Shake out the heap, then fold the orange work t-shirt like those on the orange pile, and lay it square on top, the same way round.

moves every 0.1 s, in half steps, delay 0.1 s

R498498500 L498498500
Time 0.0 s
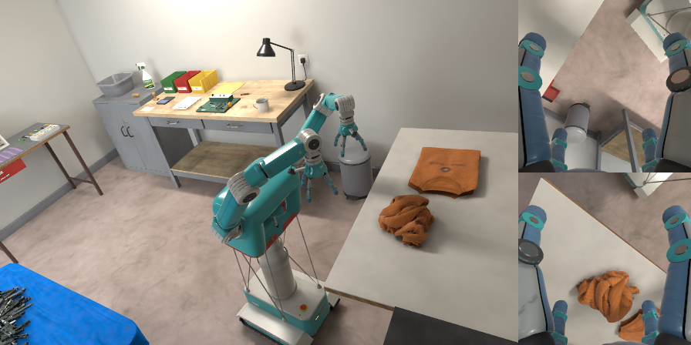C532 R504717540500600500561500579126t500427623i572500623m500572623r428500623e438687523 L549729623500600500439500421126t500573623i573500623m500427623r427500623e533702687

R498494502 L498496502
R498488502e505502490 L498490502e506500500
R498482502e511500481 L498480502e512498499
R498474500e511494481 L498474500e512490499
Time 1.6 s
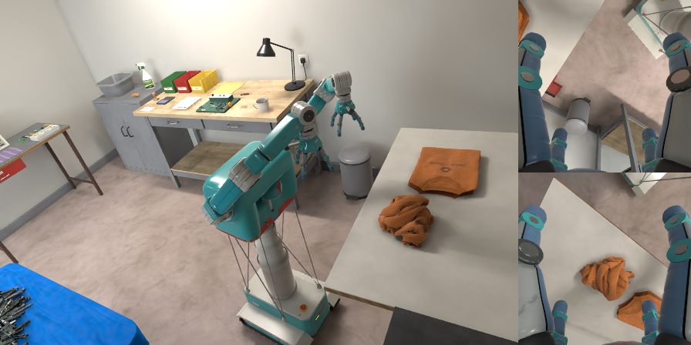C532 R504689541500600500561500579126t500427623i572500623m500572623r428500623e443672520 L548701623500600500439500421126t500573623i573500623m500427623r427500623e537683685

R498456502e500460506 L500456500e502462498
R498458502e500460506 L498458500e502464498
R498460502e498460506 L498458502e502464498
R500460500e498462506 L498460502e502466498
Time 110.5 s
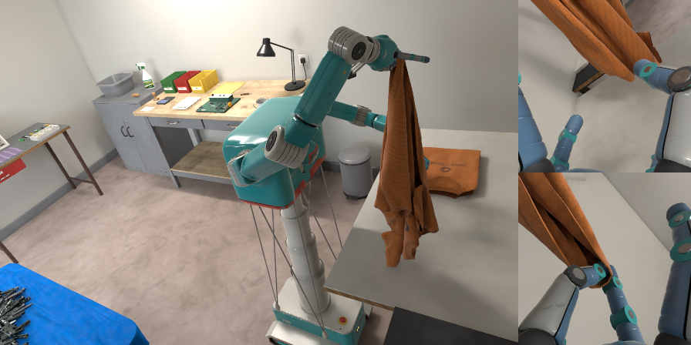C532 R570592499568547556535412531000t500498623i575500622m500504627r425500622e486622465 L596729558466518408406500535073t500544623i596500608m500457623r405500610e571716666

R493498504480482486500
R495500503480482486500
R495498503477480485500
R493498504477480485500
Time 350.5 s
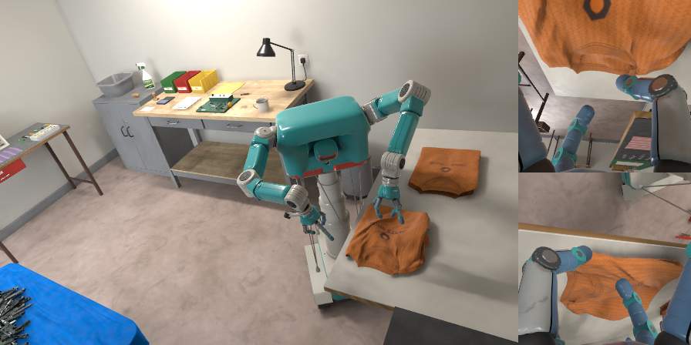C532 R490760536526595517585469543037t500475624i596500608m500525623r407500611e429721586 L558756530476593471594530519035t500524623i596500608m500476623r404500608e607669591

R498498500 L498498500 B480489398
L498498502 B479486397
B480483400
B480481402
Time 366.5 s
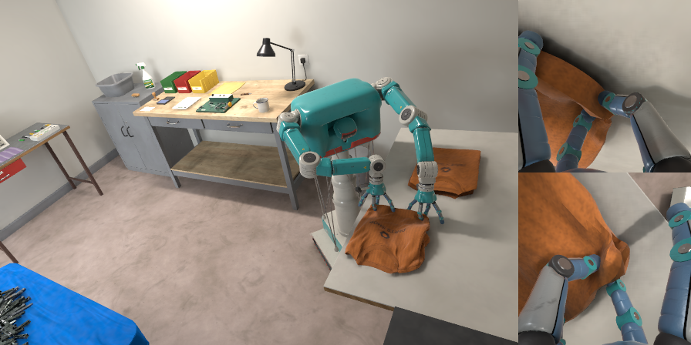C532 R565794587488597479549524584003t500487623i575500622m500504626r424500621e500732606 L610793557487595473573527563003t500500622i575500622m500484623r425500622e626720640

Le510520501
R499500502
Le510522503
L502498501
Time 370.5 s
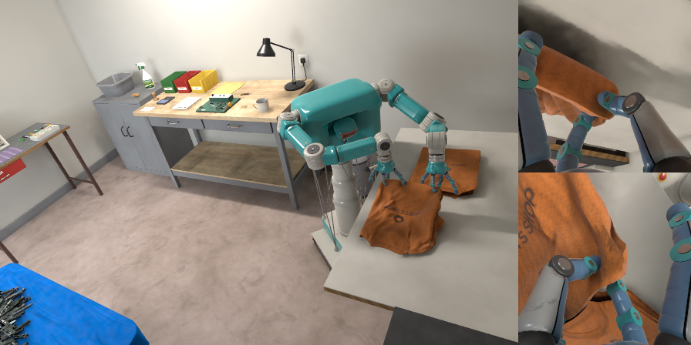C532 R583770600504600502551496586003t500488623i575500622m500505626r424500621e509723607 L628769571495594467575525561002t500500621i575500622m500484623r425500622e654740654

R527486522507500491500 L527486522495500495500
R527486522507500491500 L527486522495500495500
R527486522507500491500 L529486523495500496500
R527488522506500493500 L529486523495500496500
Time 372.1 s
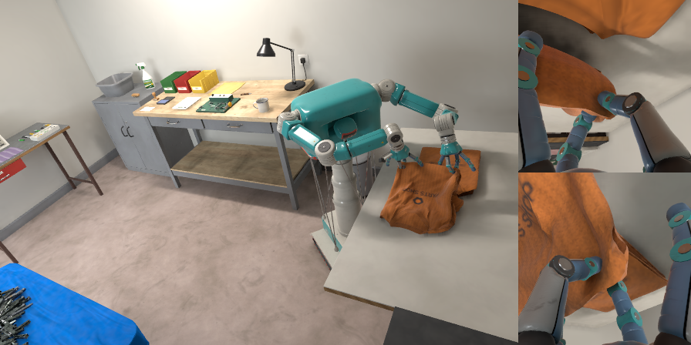C532 R608764618527594520546469583003t500489622i575500622m500505626r424500621e522726614 L653763588510589455579520558002t500500621i575500622m500485623r425500622e675743674

R522496519505500491500 L522494519496500493500
R518496516503500490500 L520494518496500493500
R517496515502500492500 L518496516496500493500
R517496515504500495500m500457454 L517496513497500495500
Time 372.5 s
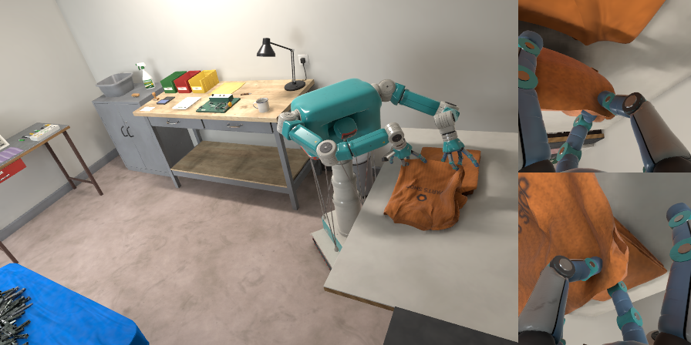C532 R612763620533592522544464582003t500490622i575500622m500506626r424500621e523727615 L657762591515587453580517557002t500500621i575500622m500485623r425500622e678743678

R515496513 L515496513499500498500
R511496512501500496500 L511496512499500498500
R509498511501500496500 L509498511
R507498510 L510498509499500498500
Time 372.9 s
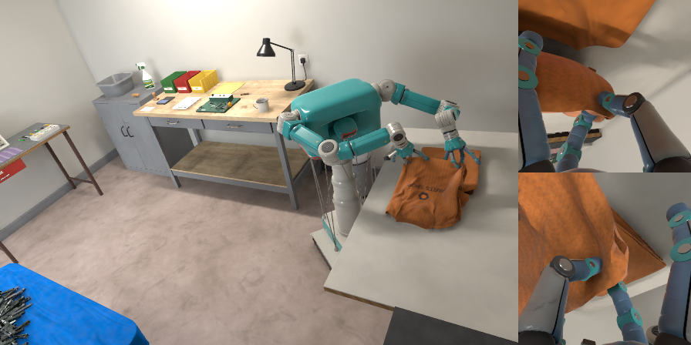C532 R616763623535591524543462582003t500490622i575500622m500506626r424500621e525728616 L661762593516586452581516557002t500500622i575500622m500485623r425500622e680743681

R507496506502500499500 L508496509
R503496503
hold
hold
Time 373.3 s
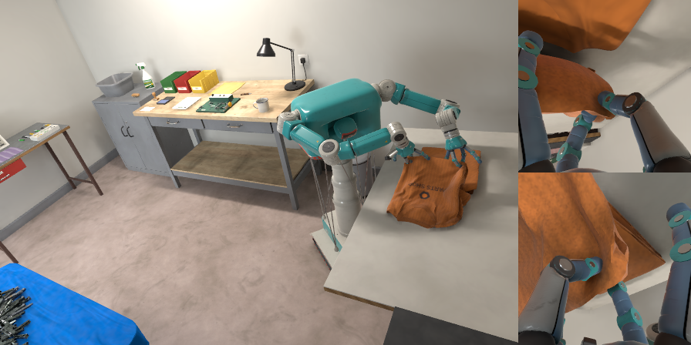C532 R617763624536590525543460581002t500490622i575500622m500506626r424500621e526728617 L662762595517586451581516557002t500500622i575500622m500485623r425500622e681743683

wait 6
L498496499
R498498501 B500500502
R498498501500502500500 L496498499 B500500504
R498496499 L496498499 B500500506
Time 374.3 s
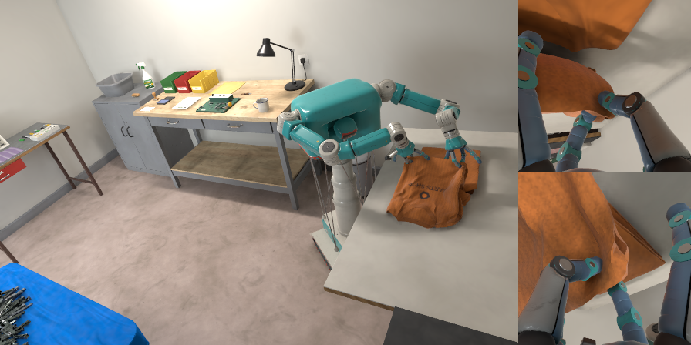C532 R617763624536590525543460581002t500490622i575500622m500506626r424500621e526728617 L662762594517586451581516557002t500500622i575500622m500485623r425500622e680743683

R496496501 L496496499 B500500508
R494496500 L494496498498502499500 B500500509
R494498498500502500500 L492496493 B500501511
R493496496500504500500 L490496491500502500500 B500501512
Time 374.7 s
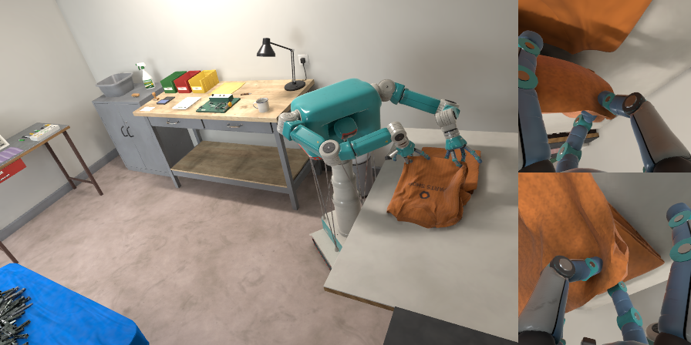C532 R617763624535590526542460582002t500490622i575500622m500506626r424500621e527728616 L663762596518585451580516558002t500500622i575500622m500485623r425500622e680743685

R491496495 L489496488500504500500 B500502512
R488496492500504500500 L483498486500506500500 B500502513
R487498489500506500500 L482498484 B500503515
R487498489500506500500 L483496482500504500500 B500503516
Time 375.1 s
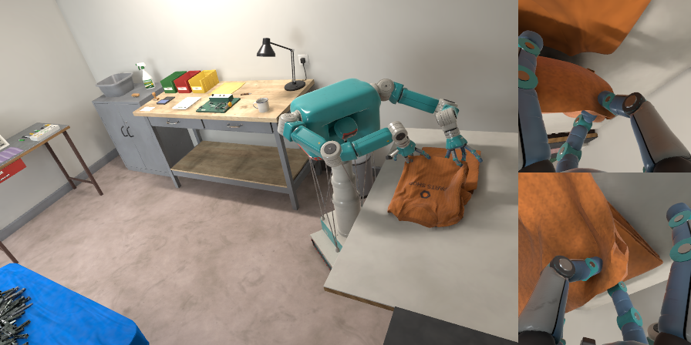C532 R618763625535590526542460582002t500490622i575500622m500506626r424500621e528729613 L663762597518586452580516558002t500500622i575500622m500485623r425500622e679743686

R484498490500506500500 L480496480500506500500 B500504516
R483496487498506499500e480498486 L476498478500508500500 B500505518
R482496487498506499500 L477496476498506499500 B500505519
R482496486500506500500 L476496475498506499500 B500506519
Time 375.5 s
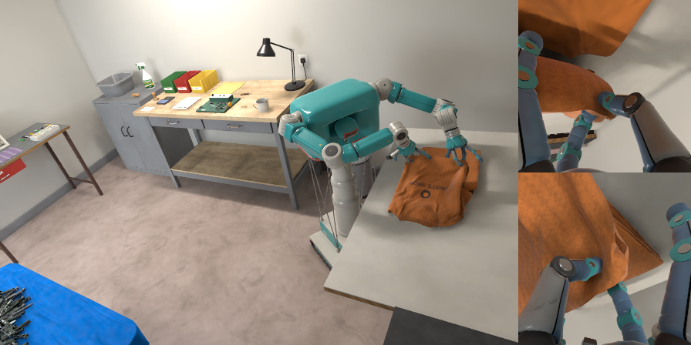C532 R619763625535590525541461582002t500490622i575500622m500506626r424500621e529729609 L664762597518586452579516559002t500500622i575500622m500485623r425500622e676742688

R480498485502508501500 L474498474500508500500 B499507519
R479496484500508500500 L471498472500508500500 B499508520
R478496486500508500500 L471496472500508500500 B499509523
R481498484500508500500 L472496471500508500500 B499510522
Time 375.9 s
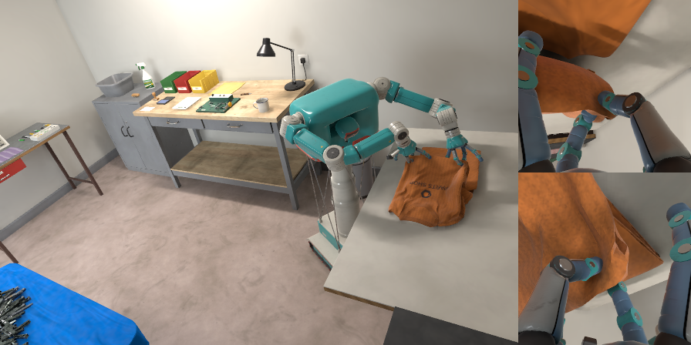C532 R619763626535590526540461583002t500490622i575500622m500506626r424500621e530730604 L665762598519586452579516560002t500500622i575500622m500485623r425500622e673742690

R478498482500508500500 L469498469500508500500 B499511522
R475496483500508500500 L467496467498510499500 B499512523
R475496482500508500500 L466496466498510499500 B498513523
R477498480500508500500 L469496466500508500500 B498514523
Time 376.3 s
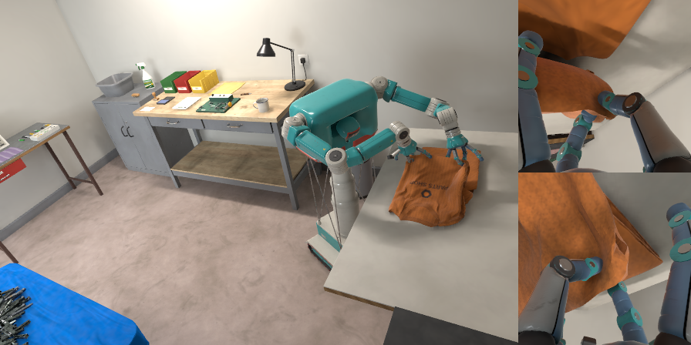C532 R619763626535590526540460583002t500490622i575500622m500506626r424500621e531731600 L666762598519586452579516560002t500500622i575500622m500485623r425500622e670741691

R474498480500510500500 L466496466500508500500 B498515526
R475498483500510500500 L468498469500510500500 B498516525
R475498479500510500500 L465498466500510500500 B498517525
R474496481500508500500 L464496464497510501500 B498518524
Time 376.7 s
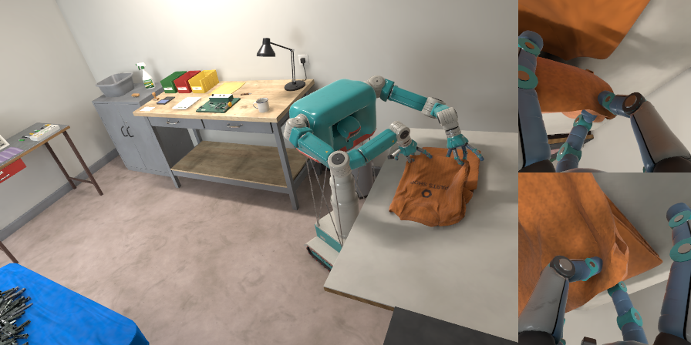C532 R620764626535590526540460583002t500490622i575500622m500506626r424500621e532732596 L666763599519586453578516560002t500500622i575500622m500485623r425500622e667740692

R473496479500510500500 L465496463498510499500 B498520523
R472496480500510500500 L464496464500510500500 B498521523
R474496481500510500500 L465496464500510500500 B497522523
R475498480500510500500 L464498464500510500500 B497523522
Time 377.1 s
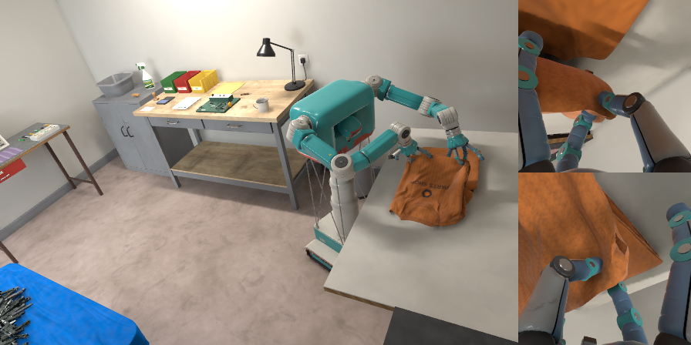C532 R620763626535590526540460583002t500490622i575500622m500506626r424500621e534734589 L666762598519586452578516560002t500500622i575500622m500485623r425500622e662738693

R473498483500508500500 L464496468500510500500 B497524526
R476498485500508500500 L470496470497508500500 B497525523
R476498482500510500500 L466498465498510499500 B497526521
R474496482500510500500 L464498468500510500500 B497527521
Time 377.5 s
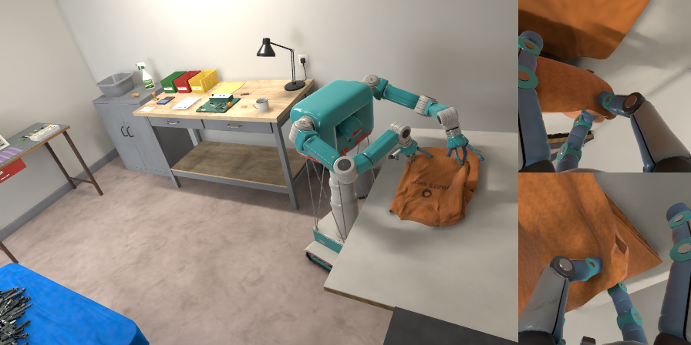C532 R620764626535590527540460583002t500490622i575500622m500506626r424500621e537735584 L667763598519586452578516560002t500500622i575500622m500485623r425500622e657736694

R475496482500508500500 L466496469500508500500 B497528519
R477496483500508500500 L468498469500508500500 B496529519
R477498483500508500500 L470496470500508500500 B496530518
R477498486499508499500 L469496474500508500500 B496531521
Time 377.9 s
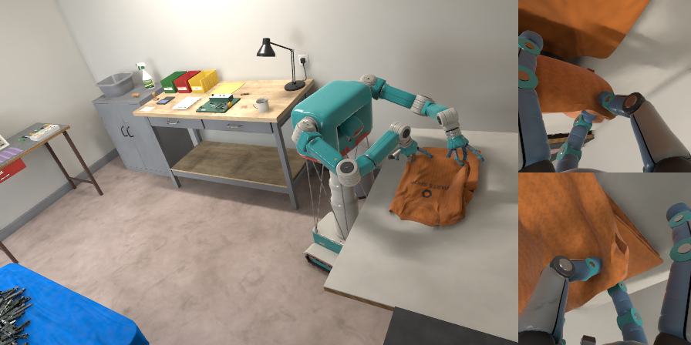C532 R619763625535590526541460582002t500490622i575500622m500506626r424500621e538736580 L665763597519586452579516559002t500500622i575500622m500485623r425500622e653734694

R483496491499506499500 L478496480500506500500 B497532518
R482496487500506500500 L474498475500508500500 B496533516
R478496485500508500500 L473498473499508499500 B496534511
R476498484500508500500 L466496471499508498500 B496535512
